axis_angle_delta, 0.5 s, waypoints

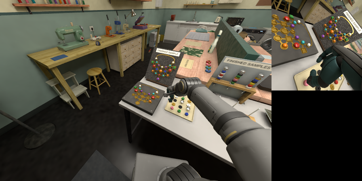R 442 26 116, 1 0 -100, 100 10 1, 14, tips 14 21 90, 14 58 92, 6 37 62. Base. Head 8 42. Camera 39 172 528, 73 10 -68, 14 -99 0

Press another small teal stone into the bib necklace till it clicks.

position: 0.0 0.0 0.0; rotation: 0.90 -0.42 0.11 0.1; gripper: 1.4; thumb: 0.0 -0.1 0.0; index: 0.0 0.0 0.0; middle: 0.0 0.0 0.0
base: -2.5 -11.8 -9.9
